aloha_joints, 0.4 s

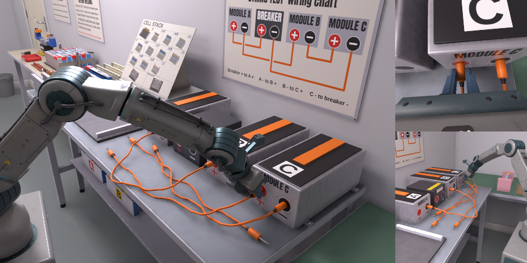R joints 35 38 8 80 28 38 -60, 694 -278 916, 56 9 -82, 18 -98 1, 16. Torso joints 401. Camera 209 -850 1451, 43 80 -43, 88 -47 0
[0.616, 0.660, 0.132, 1.399, 0.492, 0.660, -1.043, 0.15, 0.401]

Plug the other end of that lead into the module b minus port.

[0.636, 0.610, 0.143, 1.424, 0.489, 0.697, -1.060, 0.31, 0.401]
